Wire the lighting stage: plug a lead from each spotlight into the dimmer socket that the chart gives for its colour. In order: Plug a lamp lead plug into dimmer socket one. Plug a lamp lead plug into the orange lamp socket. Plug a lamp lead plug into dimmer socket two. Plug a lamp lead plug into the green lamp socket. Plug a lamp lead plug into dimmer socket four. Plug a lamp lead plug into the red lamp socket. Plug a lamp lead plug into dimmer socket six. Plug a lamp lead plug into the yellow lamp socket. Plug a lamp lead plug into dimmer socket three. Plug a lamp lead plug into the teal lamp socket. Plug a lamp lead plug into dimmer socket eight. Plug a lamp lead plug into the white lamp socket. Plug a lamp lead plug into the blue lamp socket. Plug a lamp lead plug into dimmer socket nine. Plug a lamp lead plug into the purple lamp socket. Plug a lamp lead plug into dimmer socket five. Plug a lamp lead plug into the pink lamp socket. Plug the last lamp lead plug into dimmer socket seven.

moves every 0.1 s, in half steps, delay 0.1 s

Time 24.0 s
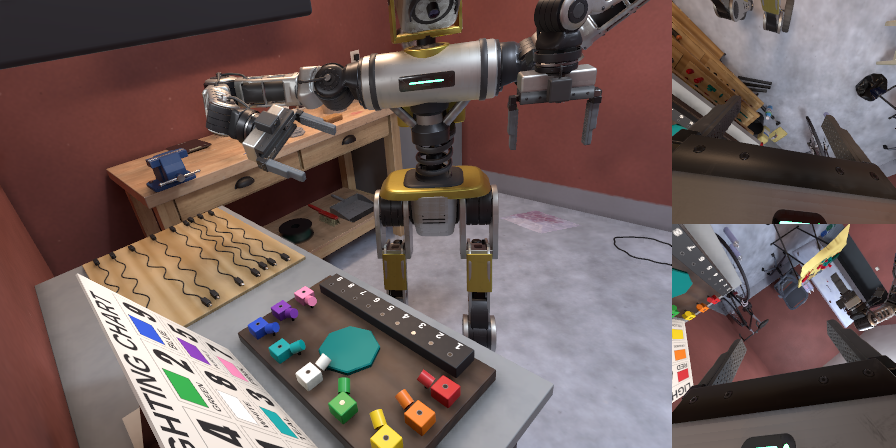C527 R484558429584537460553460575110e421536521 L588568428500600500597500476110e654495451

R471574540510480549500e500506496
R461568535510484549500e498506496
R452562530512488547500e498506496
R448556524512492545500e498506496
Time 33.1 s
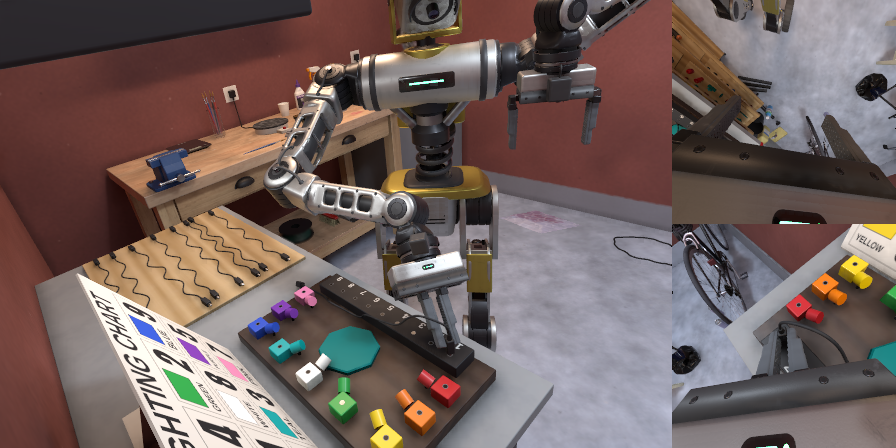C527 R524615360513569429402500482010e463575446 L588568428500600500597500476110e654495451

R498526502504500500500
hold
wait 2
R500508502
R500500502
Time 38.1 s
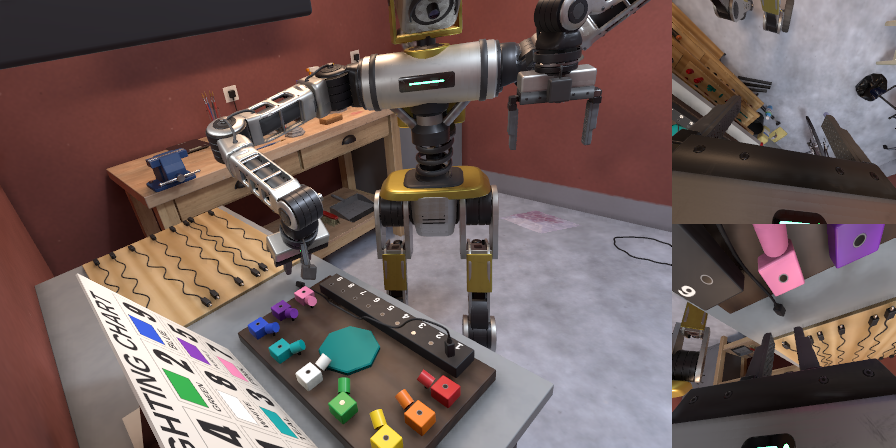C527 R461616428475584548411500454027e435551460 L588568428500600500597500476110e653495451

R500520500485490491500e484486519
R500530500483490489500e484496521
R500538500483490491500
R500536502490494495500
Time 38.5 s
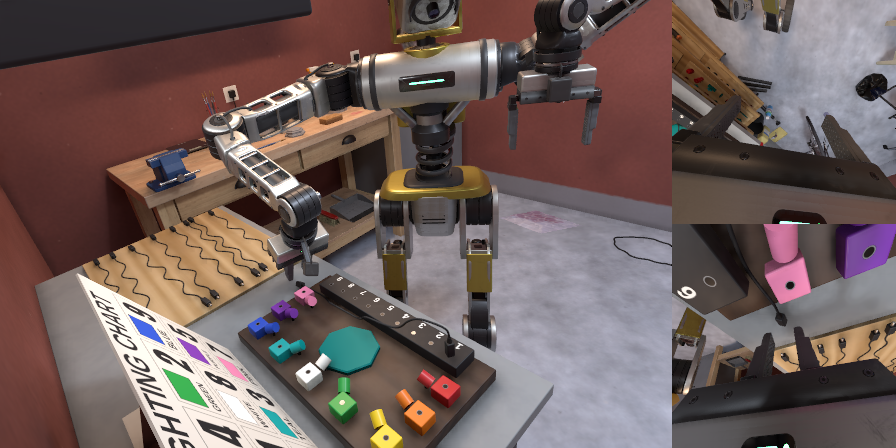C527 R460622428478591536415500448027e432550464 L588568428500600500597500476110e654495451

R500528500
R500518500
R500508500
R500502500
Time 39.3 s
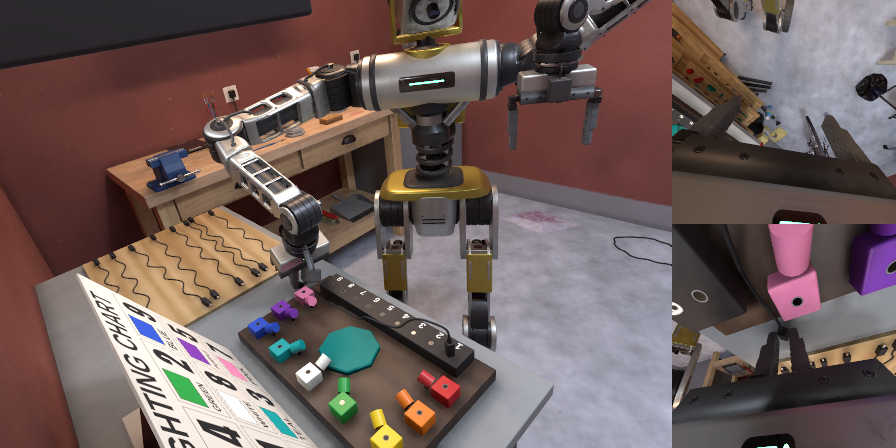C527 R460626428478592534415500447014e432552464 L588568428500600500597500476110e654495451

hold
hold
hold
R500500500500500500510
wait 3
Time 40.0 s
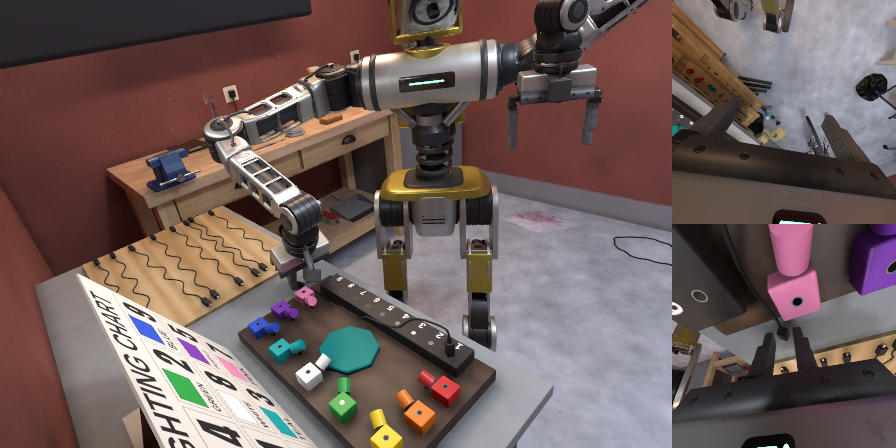C527 R460626428478592534415500447024e432552464 L588568428500600500597500476110e654495451

R500496500
R500486500
R500474500504502502500
R500460500510506505500
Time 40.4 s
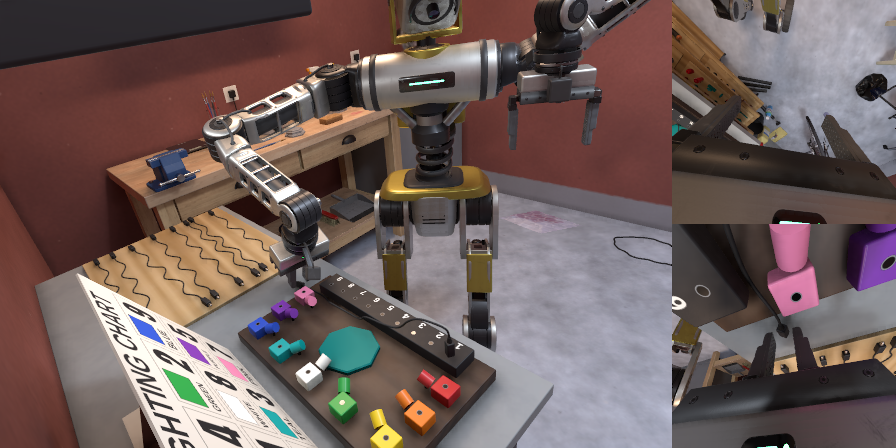C527 R460624428478591534415500447024e432551465 L588568428500600500597500476110e654495451

R500458498515510509504
R502466498519512511500e522484468
R500478500517508509500e518486474
R500490500e511492485
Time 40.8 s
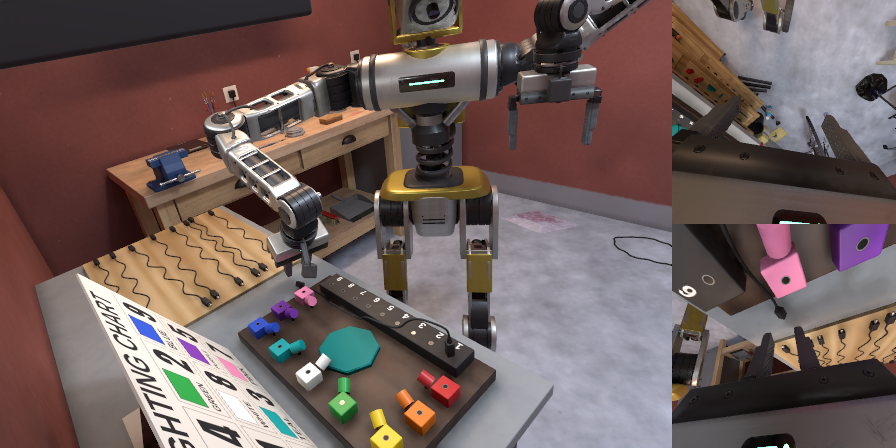C527 R461616428476585546411500454028e435549460 L588568428500600500597500476110e654495451

hold
hold
hold
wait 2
R500506502493502507494
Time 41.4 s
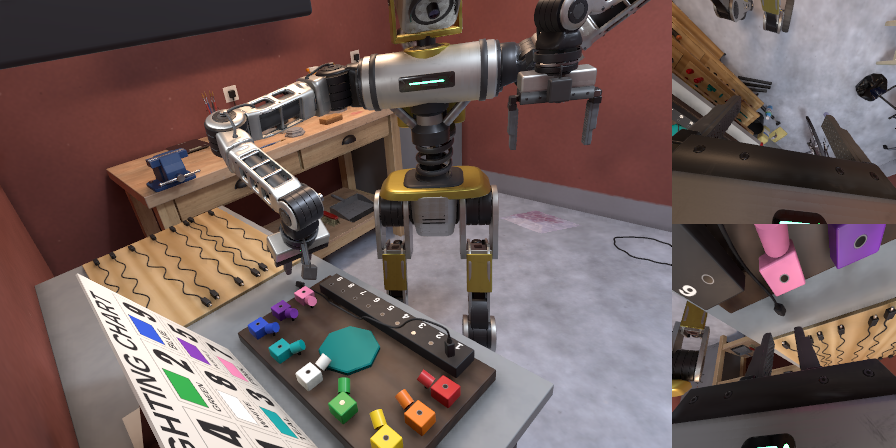C527 R461616428475584548411500454028e436547459 L588568428500600500597500476110e653495451

R500510506485504515500
R503516510476504524500
R505520510466504531500
R505522512464506531500
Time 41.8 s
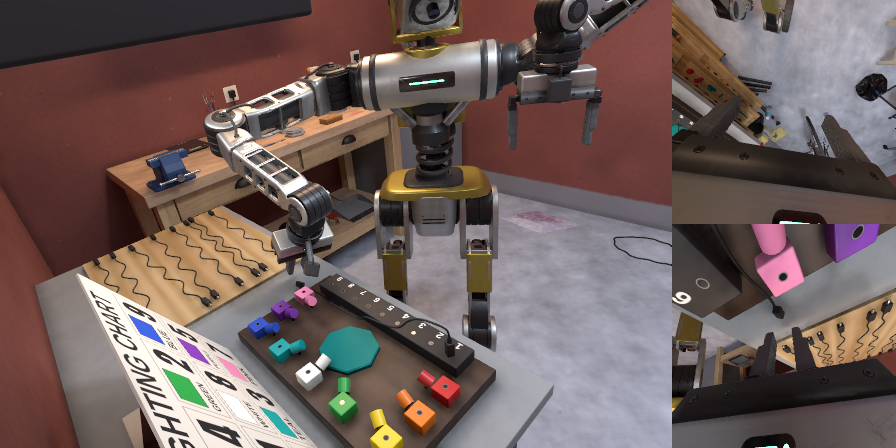C527 R461618429467586540411486457022e435547460 L588568428500600500597500476110e653495451

R503522510468506527500
R500522500477502518500
R497522492489500511500
R497520490
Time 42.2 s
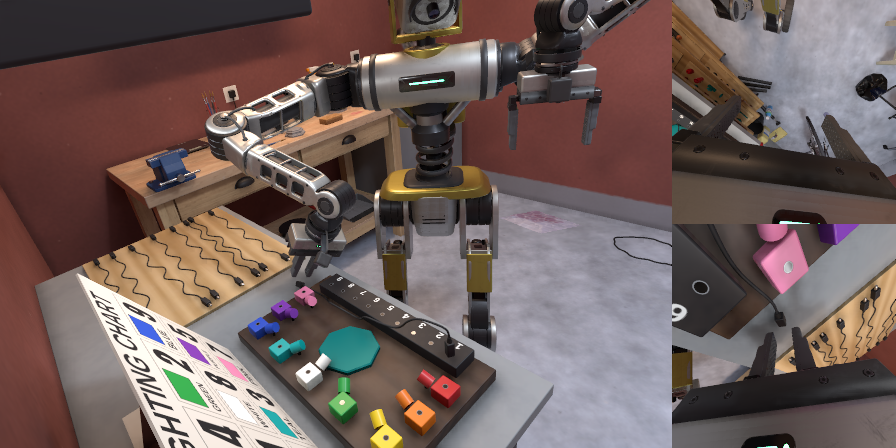C527 R461623431451585521415459466022e435549460 L588568428500600500597500476110e654495451

R495516492
R496510494
R500506496500500500478
hold
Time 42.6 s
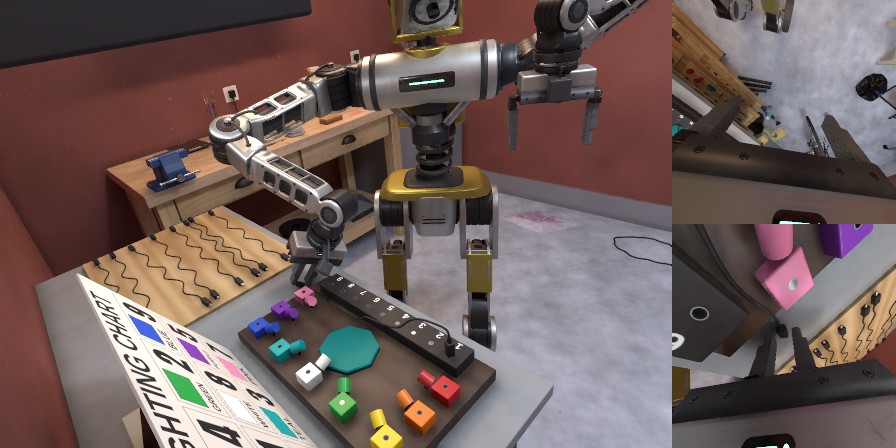C527 R460626429449584520416457466022e436551458 L588568428500600500597500476110e654495451

hold
hold
hold
hold
R500482498
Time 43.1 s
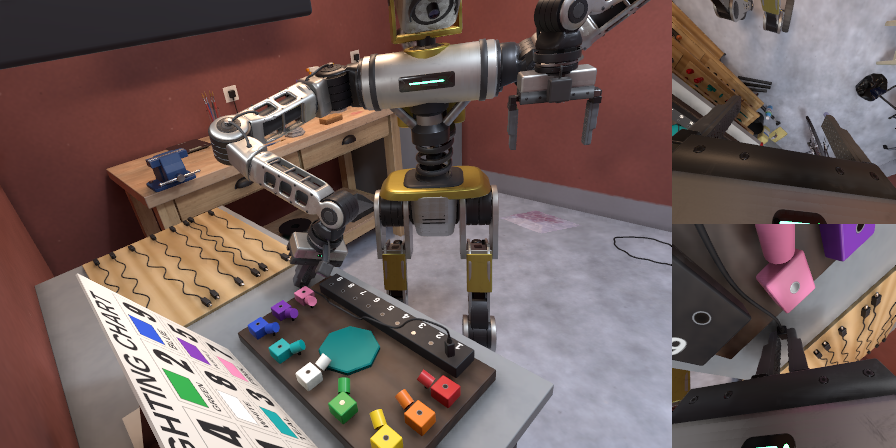C527 R461626429449584520416457466011e437551458 L588568428500600500597500476110e654495451

R502462496498500498500
R509434485494500495500
R518412474487500491500
R527400460481498486500
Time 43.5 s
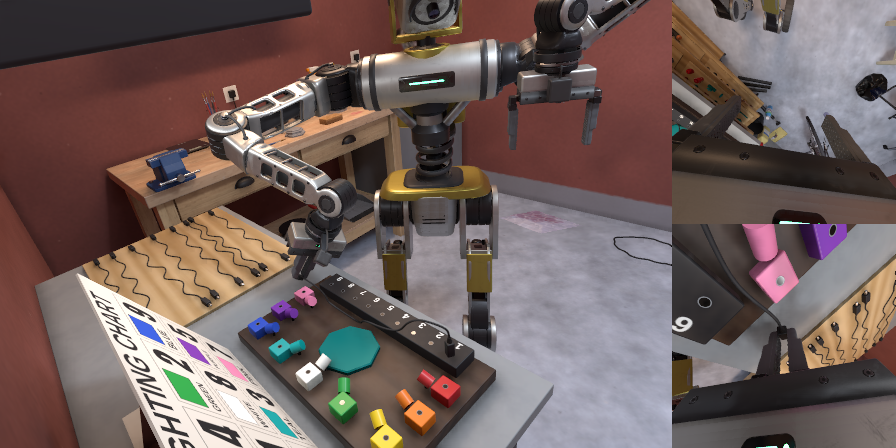C527 R461618427451585518415458467011e435547459 L588568428500600500597500476110e654495451

R534400449475498484500
R541406438472498482500
R547414430470498480500e509460491
R552424422470498478500
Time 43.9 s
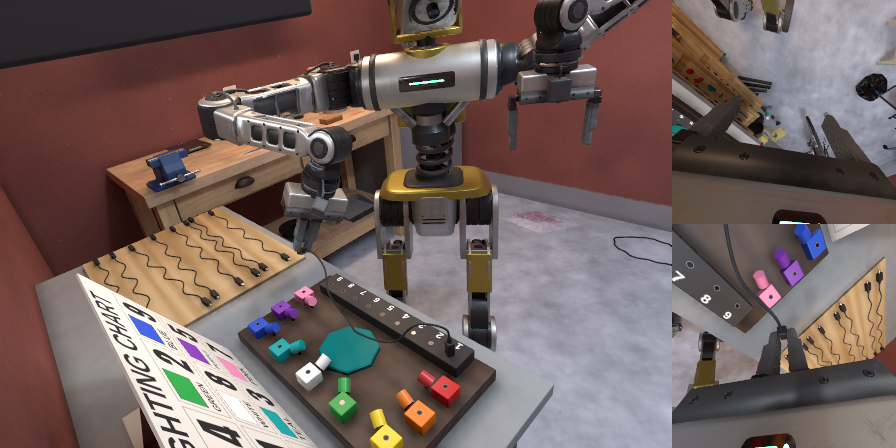C527 R470595414463593499410464474011e435536460 L588568428500600500597500476110e653495451

R555432415470498478500
R557436413470498480500
R559440411470498480500
R561452409470496480500
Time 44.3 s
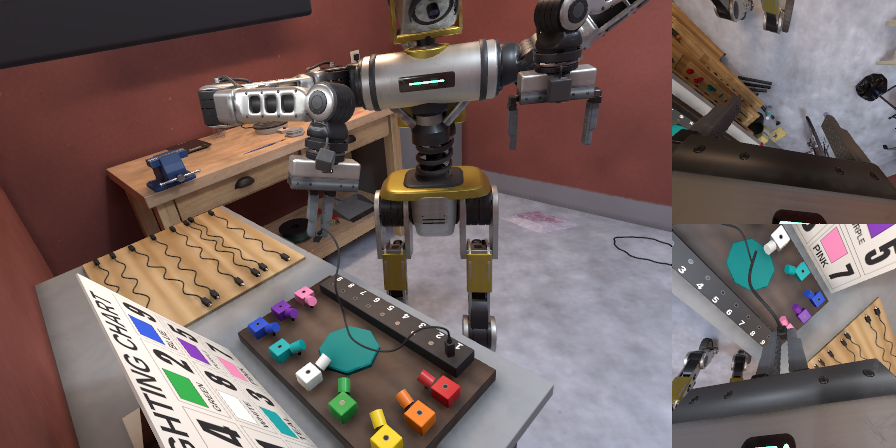C527 R480581398476595480406472479011e439532456 L588568428500600500597500476110e653495451

R563468405470496478500
R566488400470498478500
R568504398468498478500
R568514398468498480500
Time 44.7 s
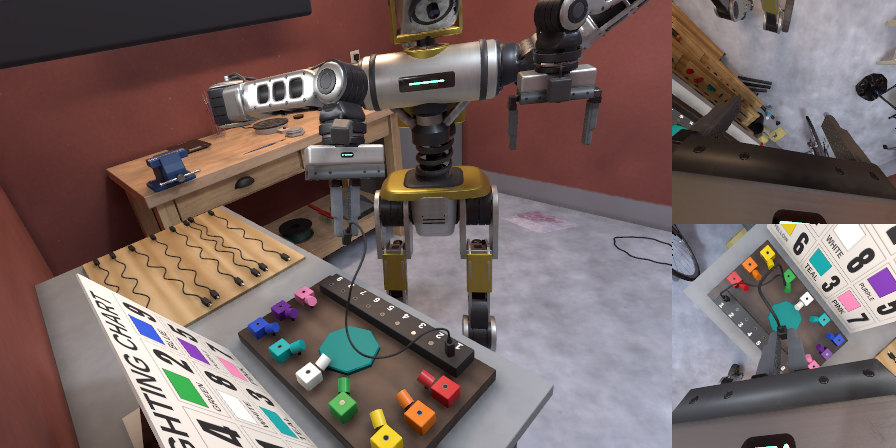C527 R494573377491591459403483483011e446532448 L588568428500600500597500476110e653495451

R564520402470496480500
R557538413470496478500
R548560428470498480500
R538576445477498484500e521554490
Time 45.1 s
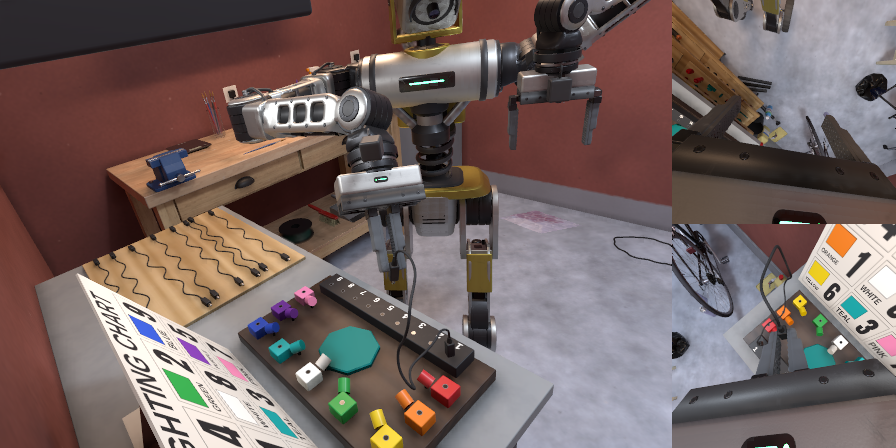C527 R508578356505580441402494483011e455540441 L588568428500600500597500476110e653495451

R529582460483498489500e520550494
R522578470492498495500
R516568477
R511548483498500500500
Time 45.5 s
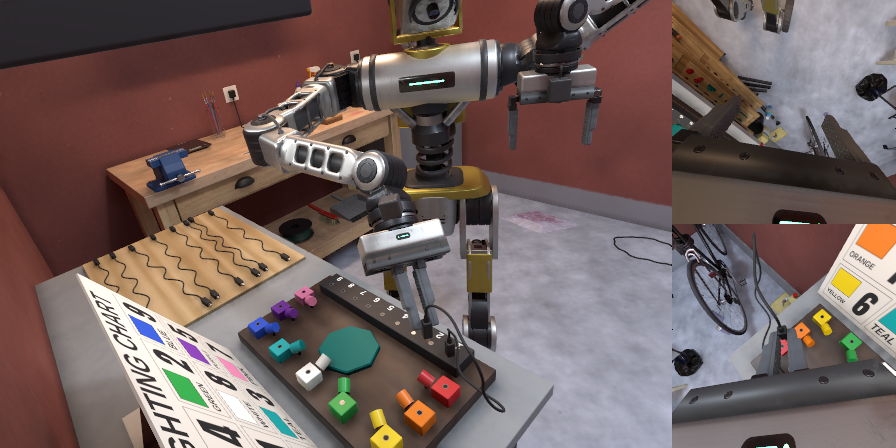C527 R515594346513571431402500482011e461550439 L588568428500600500597500476110e653495451

R507530491
R504514498
R500506500
hold
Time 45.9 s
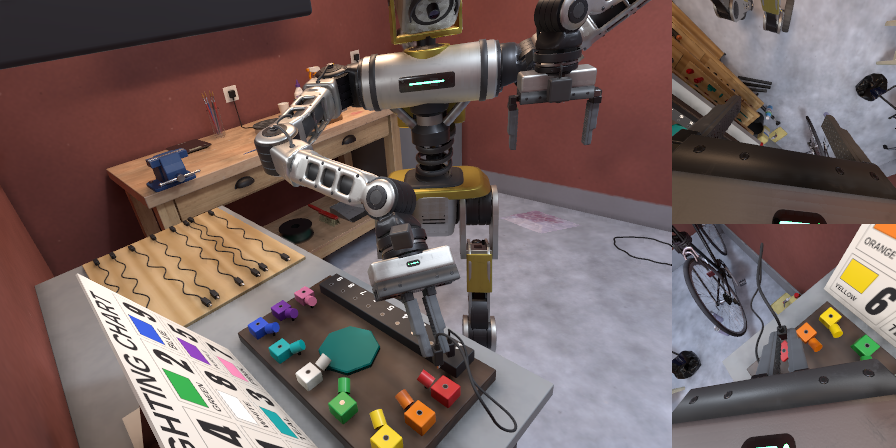C527 R517601344513571430402500482011e465554438 L588568428500600500597500476110e654495451

hold
hold
hold
R489506491
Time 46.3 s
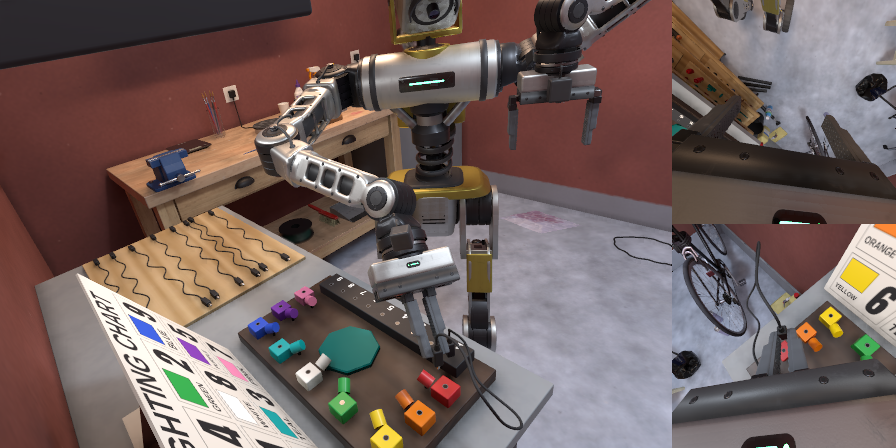C527 R517601344512571430402500482011e465554438 L588568428500600500597500476110e654495451

R476512482
R470518476498500498500
R468522477
R476532482
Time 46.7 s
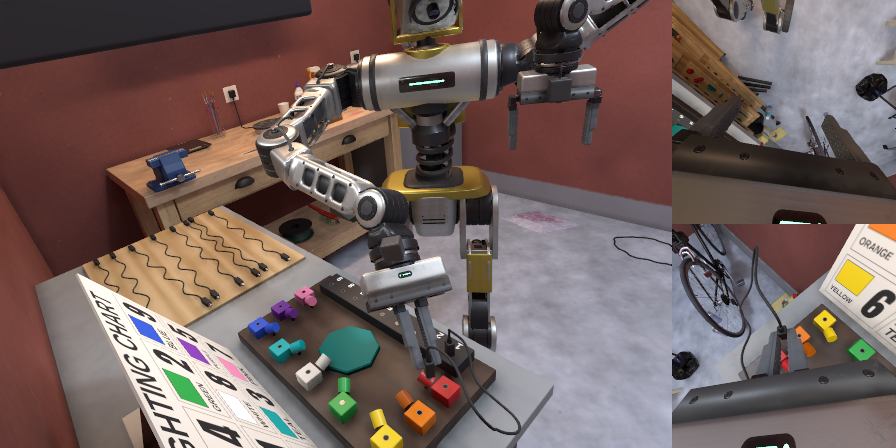C527 R512604341513570430402500482011e465556438 L588568428500600500597500476110e654495451

R487538489
R496534496
R496526498
R498522500
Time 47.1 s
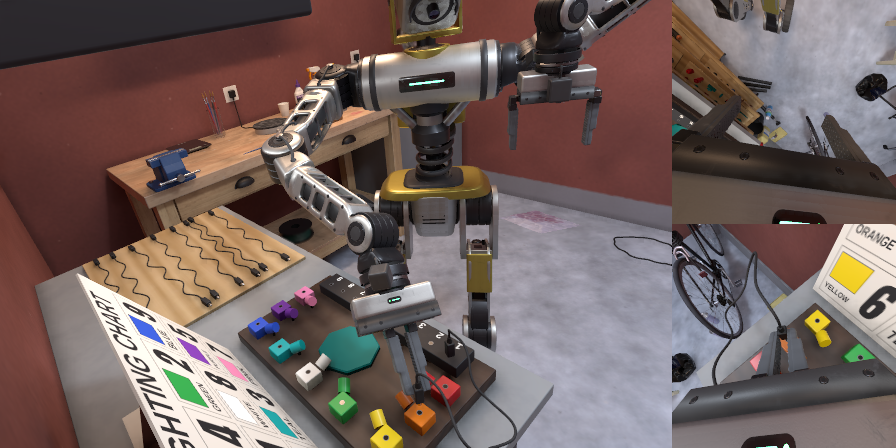C527 R509612338513570430402501482011e467560438 L588568428500600500597500476110e654495451

R500520500
R502520500
R500524500
R500528500
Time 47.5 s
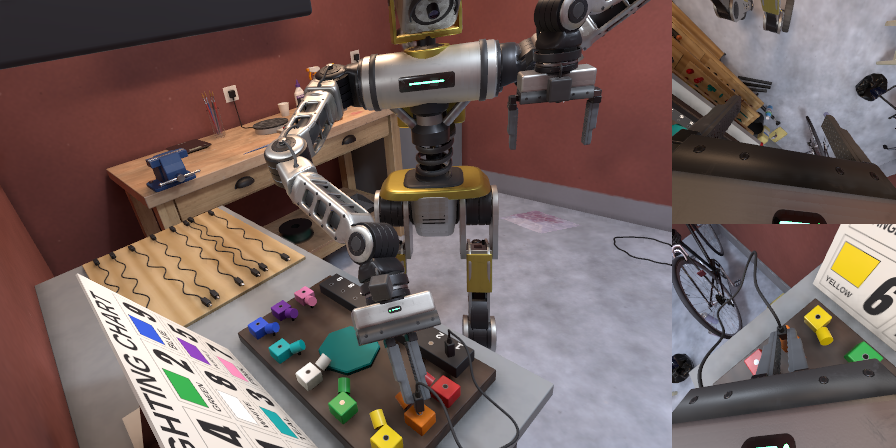C527 R509615338513569429402500482011e468562439 L588568428500600500597500476110e654495451

R500530500
hold
hold
hold
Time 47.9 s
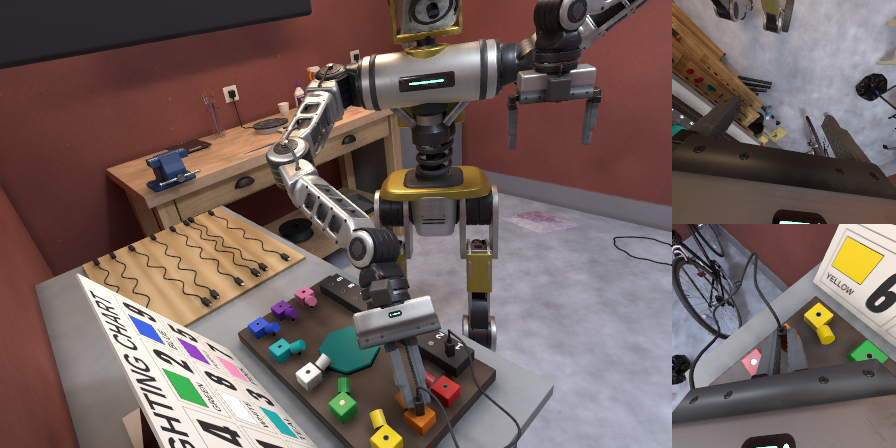C527 R509616338513569429402500482011e468562439 L588568428500600500597500476110e654495451

hold
R500508500
R500500500
R500498502
hold
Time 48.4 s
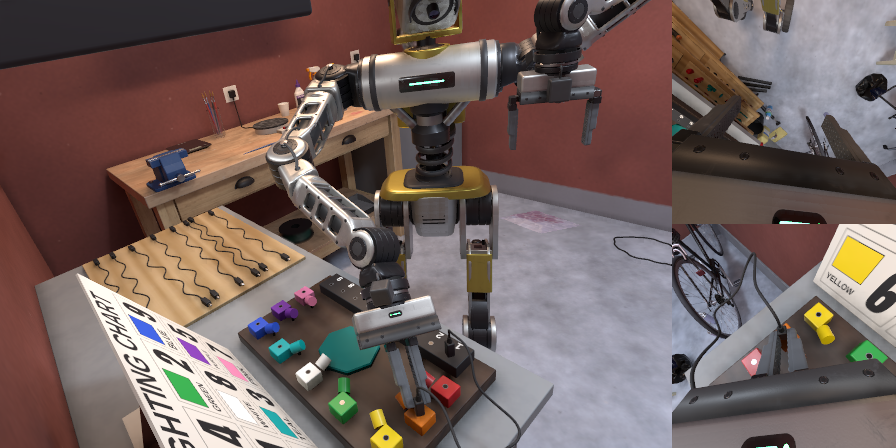C527 R509616338513570430402500482011e468562438 L588568427500600500597500476110e654495451

hold
R500498500500500500511
hold
hold
hold
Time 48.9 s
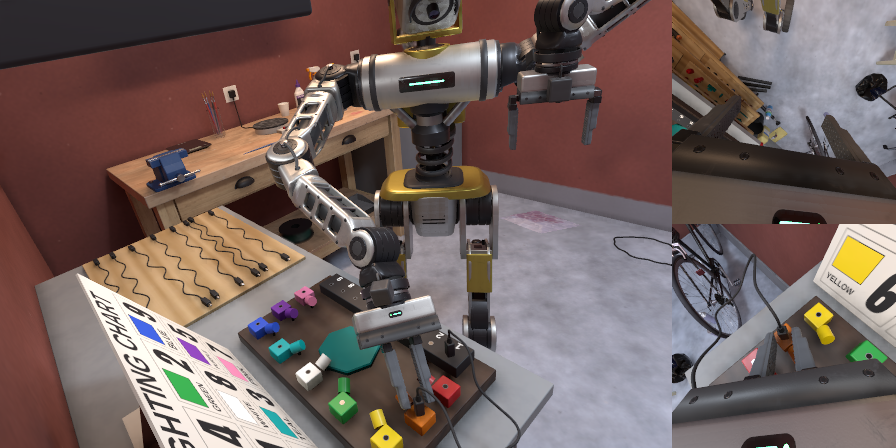C527 R509616338513570429402500482022e468562438 L588568428500600500597500476110e654495451

R500498502
R498494506
R497484510
R495464518
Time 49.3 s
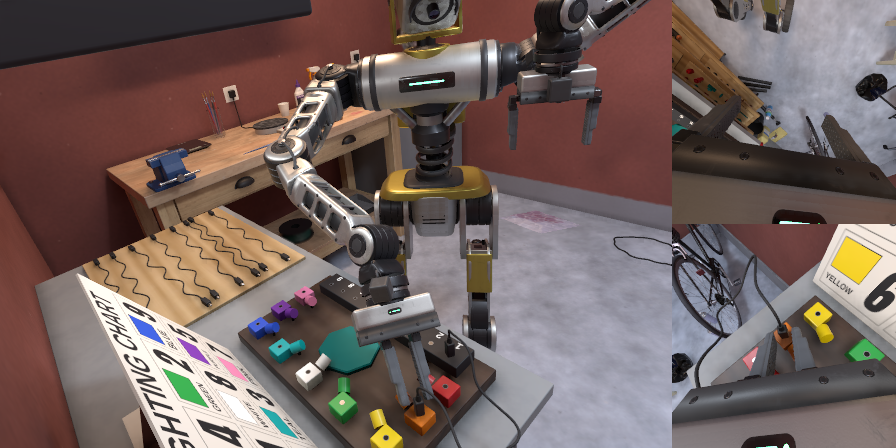C527 R509615339513570430402500483022e467562439 L588568428500600500597500476110e654495451

R494444529502500498500
R489424539503506492500e447456514
R484412547507514483500e441452521
R473418558514524471500e438468531
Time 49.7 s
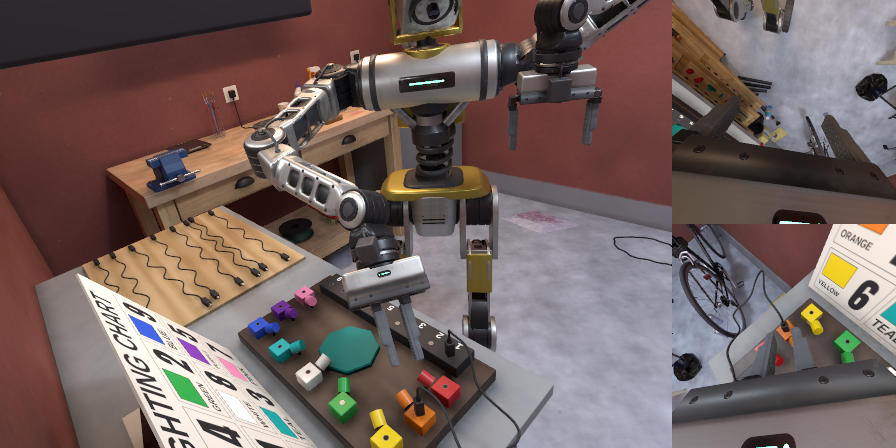C527 R507601346513570430401505486022e458556441 L588568428500600500597500476110e654495451

R466436571519534460500
R455464584520540454500
R449488594522542452506
R446502601524544452500
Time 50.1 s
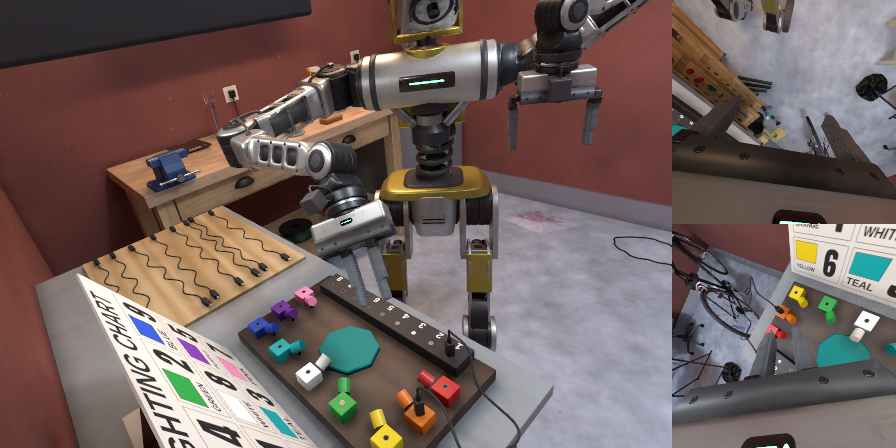C527 R498590362518574435407534513022e444552451 L588568428500600500597500476110e654495451

R446508605526546454500
R446512605529546456500e439504591
R444512605529546456500e444496599
R444510605529546456500e450488604
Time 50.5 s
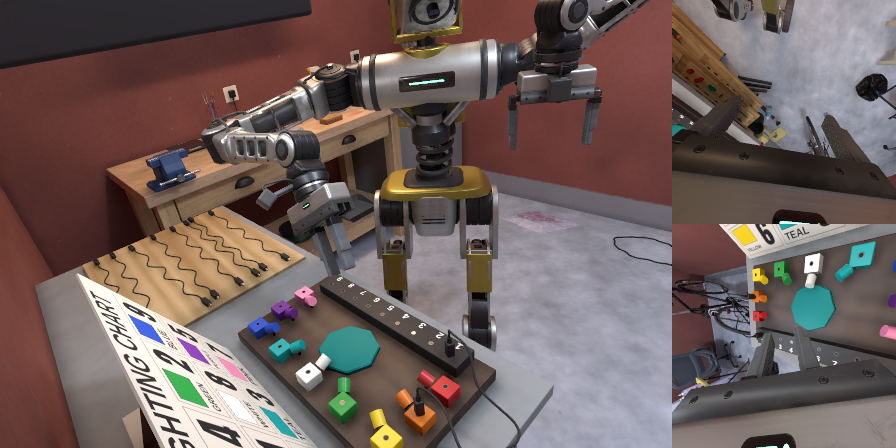C527 R487591385523578442434556550028e430554469 L588568428500600500597500476110e654495451

R446508605529546458500
R446510607529548460500
R446510605531548461500
R446516603533548461500
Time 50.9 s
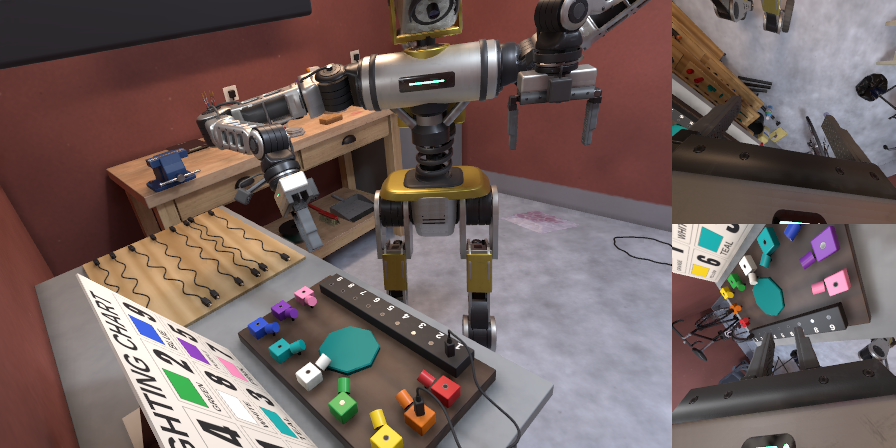C527 R475593408529581449475557578028e421551493 L588568428500600500597500476110e654495451

R446524601533548461500
R448536599533550463500
R450544596533550465500
R451550594533548467500
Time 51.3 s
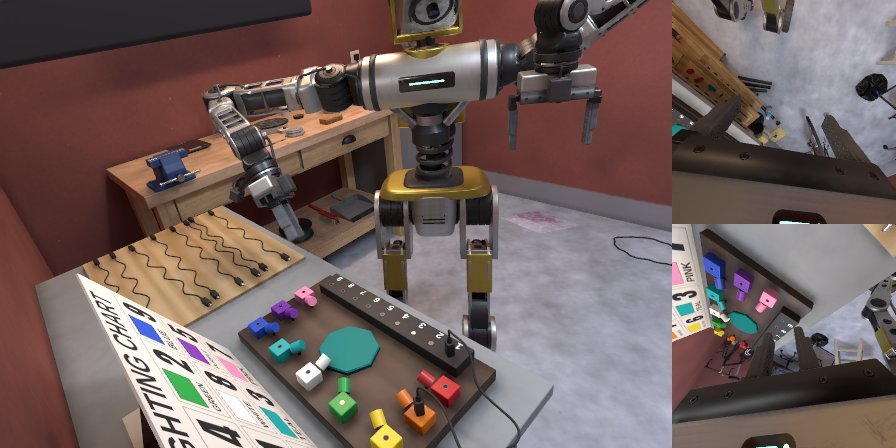C527 R464599430535584457521537590028e420542517 L588568428500600500597500476110e654495451

R451552592534548469500
R453552588532544473500
R456548582528536478500e519478543
R467536563519524486500
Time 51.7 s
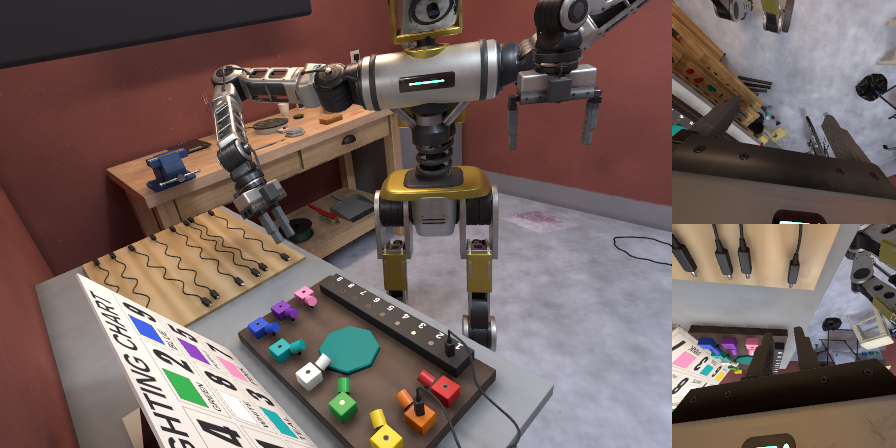C527 R452611452541585465559505581028e426532535 L588568428500600500597500476110e654495451

R479522540509512493500
R489510519
hold
hold
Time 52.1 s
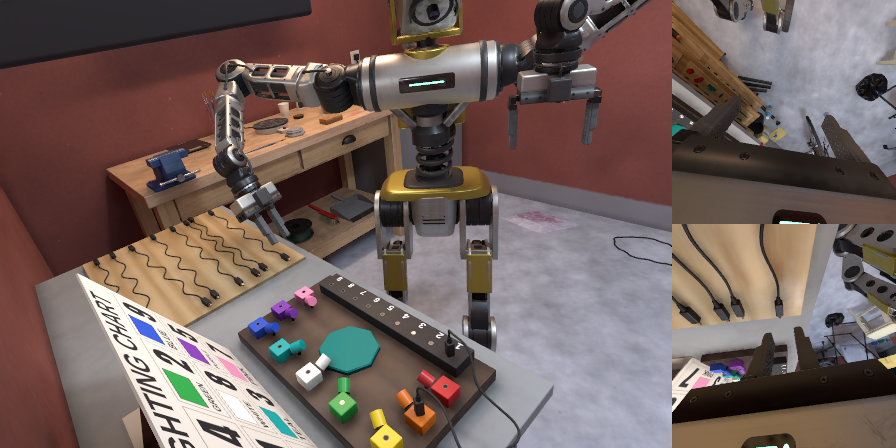C527 R450614457542585467563499577028e427530537 L588568428500600500597500476110e654496452

hold
R500506500496506496500
R500514500491512491500
R500522498485516485500
R500528498480520482500
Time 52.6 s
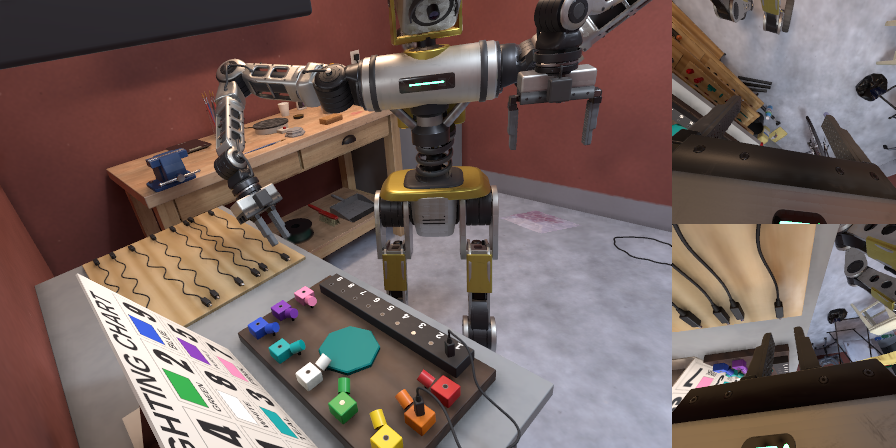C527 R450616457543582462567500575028e427530538 L588568428500600500597500476110e654496451

R498532500483518485500
R498532500489512491500
R500530500496506494500
R500524500
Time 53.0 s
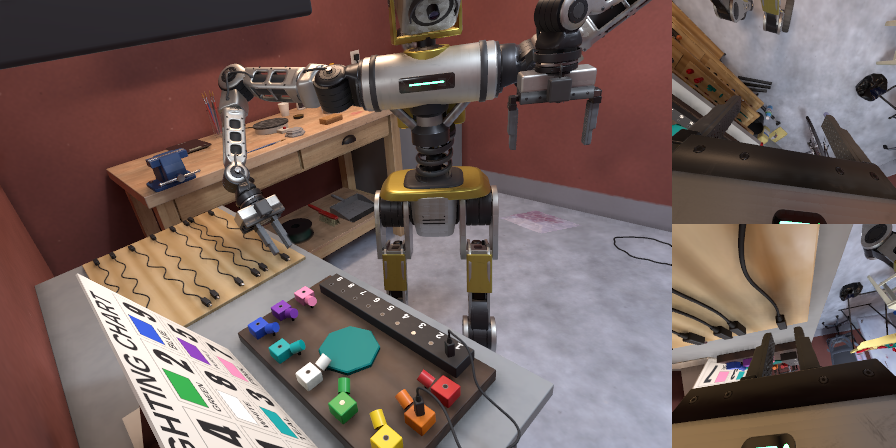C527 R449623457546572447576500565028e427535538 L588568428500600500597500476110e654496451

R500514500
R502506500500498500472
hold
hold
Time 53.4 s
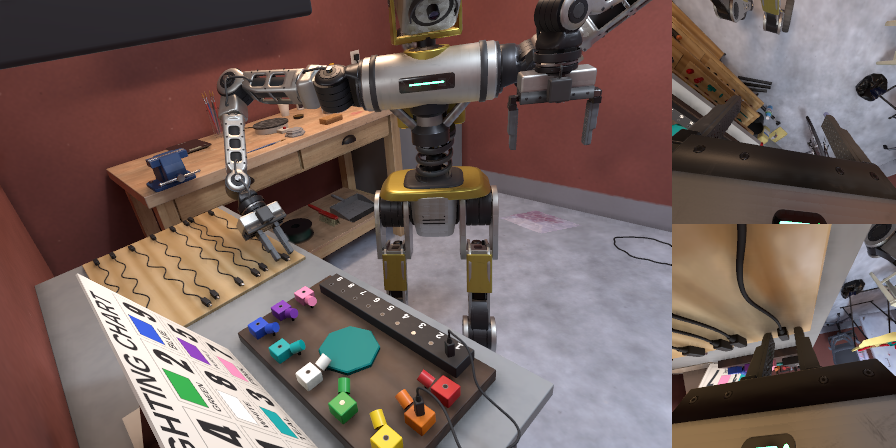C527 R450626457546571447576500565019e426536537 L588568428500600500597500476110e654496451

hold
hold
hold
R500486500498500500500
R502468498496498504500
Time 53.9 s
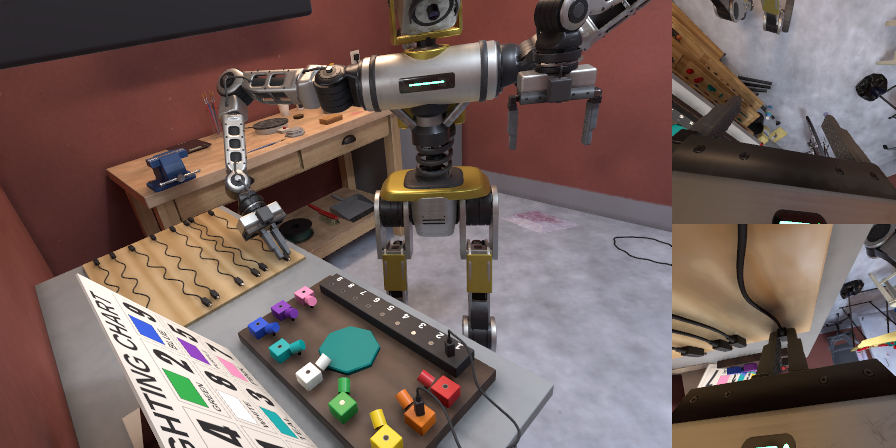C527 R450626457546571447575500566010e426536537 L588568428500600500597500476110e654496451

R509446489491488513500
R518428476484478521500
R529422462473464536500e509480515
R540424451466454547500e502488504
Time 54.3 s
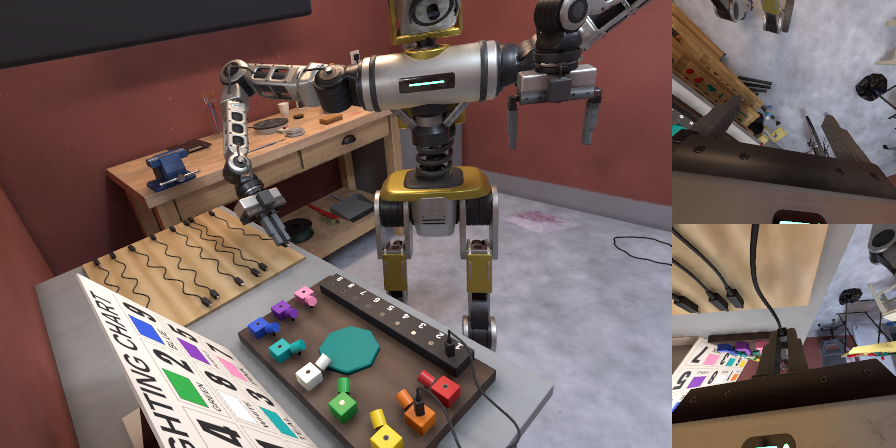C527 R453611452543572445562521576010e429530542 L588568428500600500597500476110e653495451

R547438440462450553500e491496483
R553458434464446555500
R556476427466446555500
R560490425468450553500
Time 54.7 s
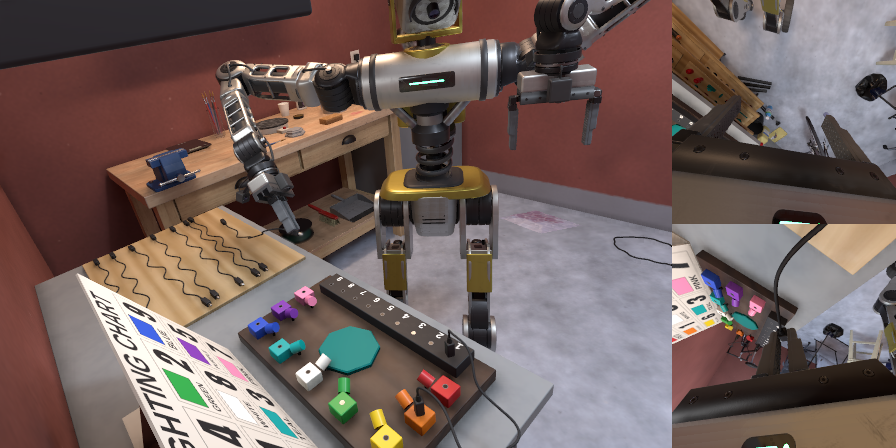C527 R463601440536573442519555581010e427531537 L588568428500600500597500476110e653495451

R562498423468450555500
R564498419467448559500
R565498416469446561500
R565500414471446561500
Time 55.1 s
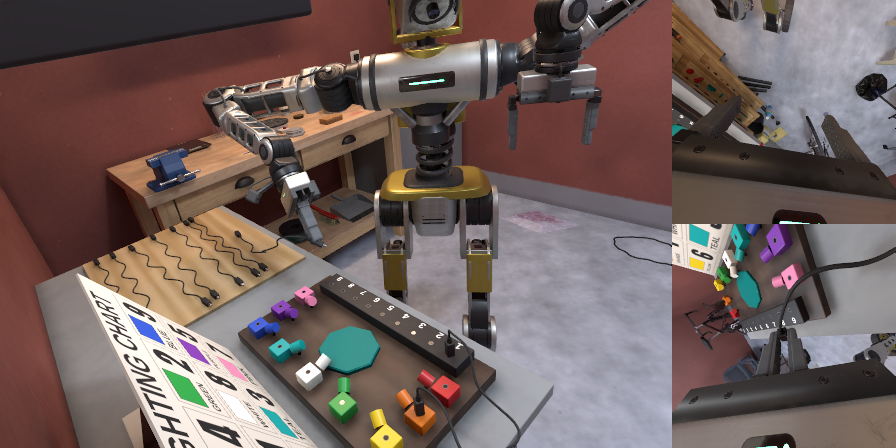C527 R477600422529573438463568563010e420543517 L588568428500600500597500476110e653495451

R565500414473448562500
R566500418473448562500
R568500418475446564500
R568500418479446564500
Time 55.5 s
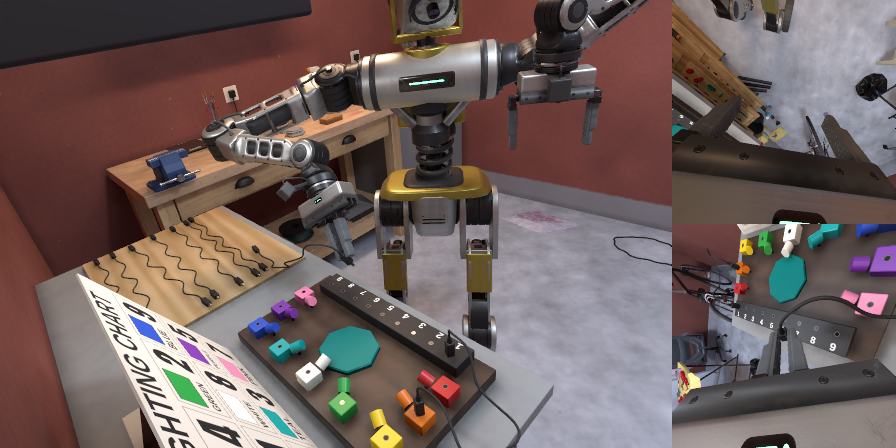C527 R491600404521572433416547525010e423558489 L588568428500600500597500476110e653495451

R568500418481452560500
R566502418484458553500e562490393
R558508425489468541500e559480409
R545514436494480525500
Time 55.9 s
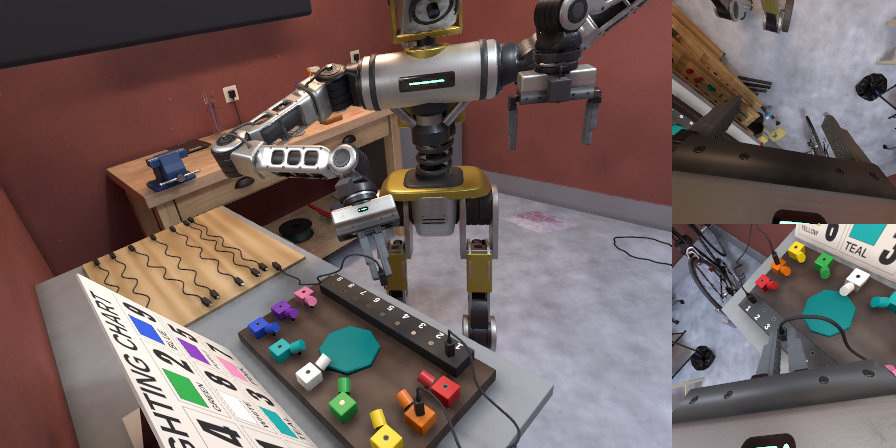C527 R507601384512570430401504487010e438559459 L588568428500600500597500476110e653495451

R529518456497492510500
R512516475
R503512490
hold
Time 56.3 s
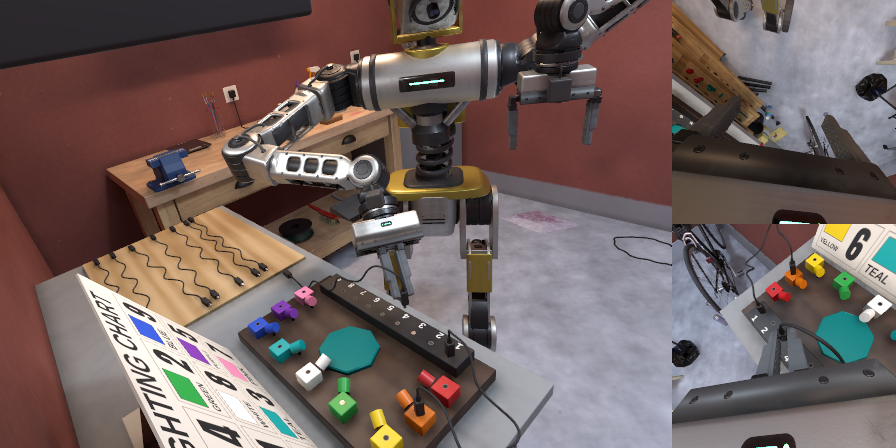C527 R511604377512570429401499483010e444560454 L588568428500600500597500476110e653495451

hold
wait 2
R509502489
R518506476502498500500
R527508466
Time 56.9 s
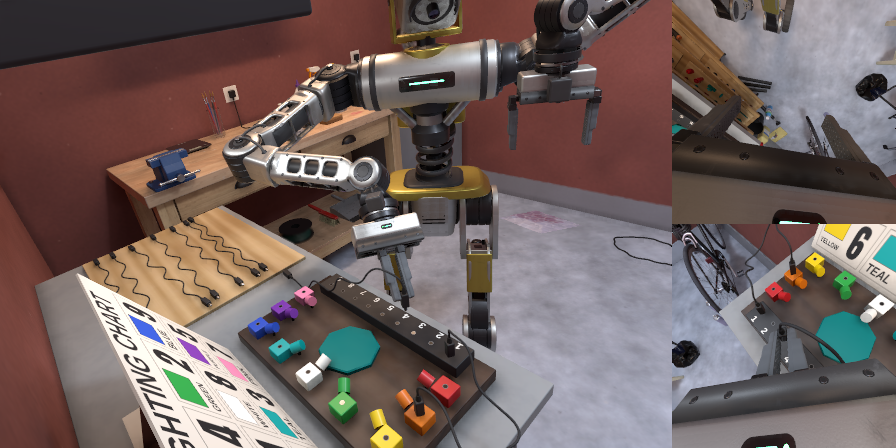C527 R512604376512570429401500483010e444561453 L588568428500600500597500476110e653495451

R529510462
R525520468500500498500
R518530476
R509530487
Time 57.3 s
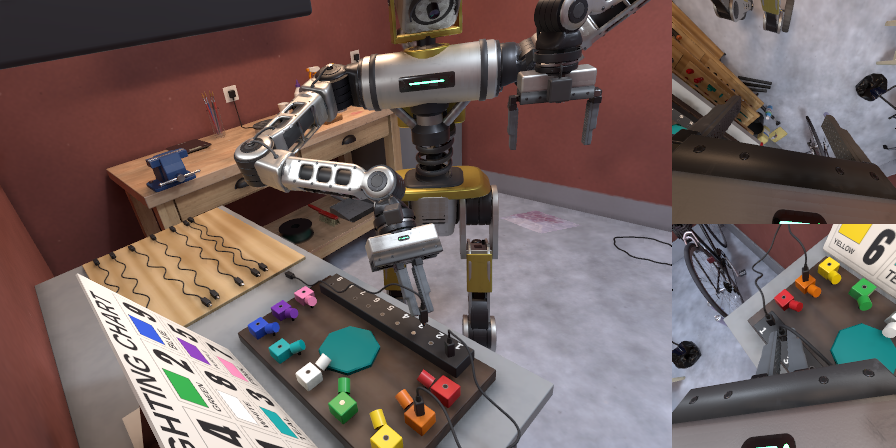C527 R518607369513571430402500482010e451562448 L588568428500600500597500476110e653495451

R504524494
R502522498
R502520500
R500520502
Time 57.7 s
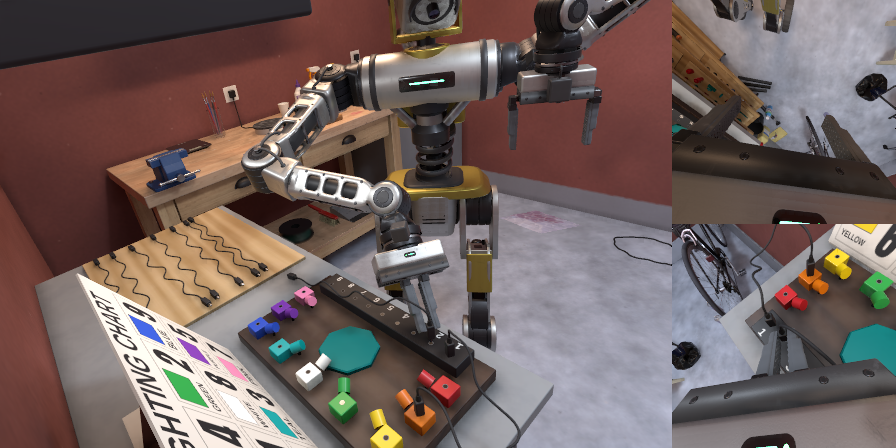C527 R519613367513571430402501482010e454565447 L588568428500600500597500476110e653495451

R500526502
R500528502e504506500
R500530502
hold
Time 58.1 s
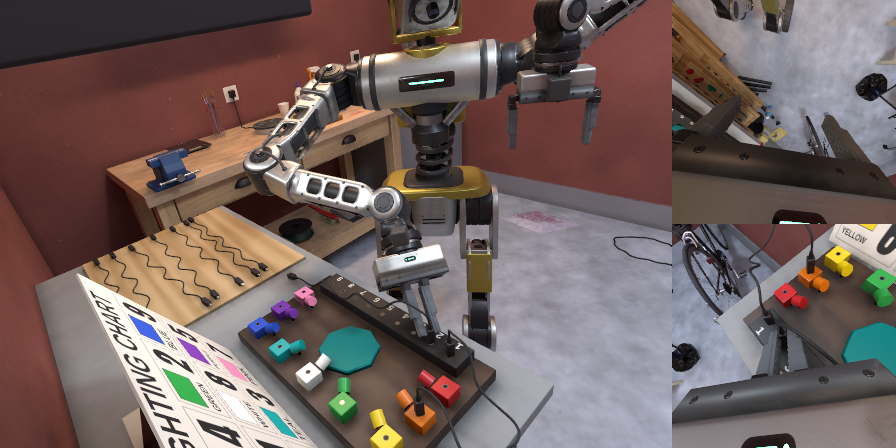C527 R519616366513569429402500482010e454567448 L588568428500600500597500476110e653495451

R500522502
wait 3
R500510502
R500500502
R500498502
